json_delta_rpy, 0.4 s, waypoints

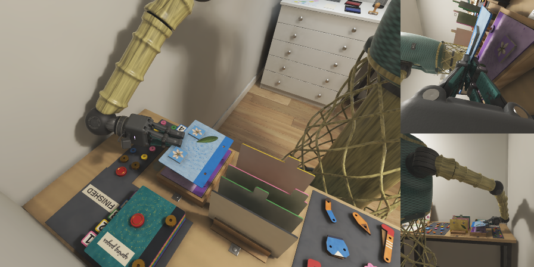R 707 -184 905, -81 57 -12, 7 -11 -99, 2. Base. Camera 834 220 1375, -31 -62 -72, -91 42 3

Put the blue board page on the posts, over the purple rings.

{"arm": {"position": {"x": -0.9, "y": 0.8, "z": -6.9}, "rotation": {"roll": 0.0, "pitch": -0.1, "yaw": 0.0}, "grip": 0.00}, "base": {"forward": 0.3, "left": 0.0, "turn_left": 0.0}}
